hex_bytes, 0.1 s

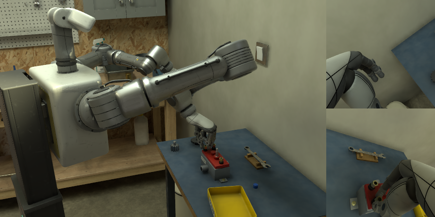R 146 609 1108, 0 100 0, 92 0 -40, 1, tips 17 38 134, 18 62 136, 7 48 68, -11 47 60. L 69 510 1416, 0 100 0, -96 0 -26, 67, tips 12 -9 134, 26 -92 136, 6 -93 136, -11 -44 71. Base. Camera 692, -1 37 93, 100 4 0

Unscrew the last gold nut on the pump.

7FE7FA8007FB8046A1FFF7F97B181B7F08538258008008008008008008008008008008008005B5800800800800800800800800800800800800800800800
